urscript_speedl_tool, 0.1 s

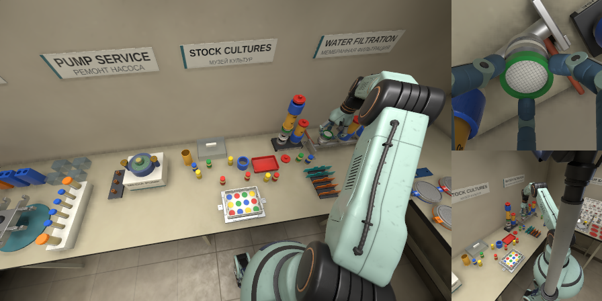R 513 628 557, -2 100 1, -54 -2 84, 44, tips 0 -30 146, 26 15 147, -26 15 146. Base. Head -9 54. Camera 770, 0 81 58, 100 0 0

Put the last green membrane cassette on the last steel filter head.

speedl(in_tool([-0.002, -0.001, 0.024, 0.00, 0.00, 0.00]), a=5)
rq_move(202)
set_thumb([0.000, 0.000, 0.000])
set_index([0.000, 0.000, 0.000])
set_middle([0.000, 0.000, 0.000])
set_base([0.000, 0.000, 0.00])
set_head([0.00, 0.00])
